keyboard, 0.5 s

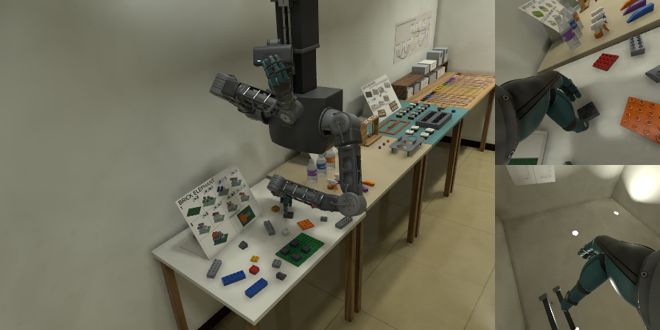R 36 259 1270, -38 -91 20, 10 -25 -96, 96, tips 15 -12 123, 21 106 124, 4 106 125, -13 107 122. L 89 1046 1591, 1 100 0, -28 0 -96, 52, tips 15 -13 124, 23 -80 125, 6 -80 125, -10 -40 66. Base. Camera 1862, -5 44 90, 99 11 0

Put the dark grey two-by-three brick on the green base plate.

L> d2 f30 q1 x17 thumb 0 -6 0 index 0 8 0 middle 0 6 0
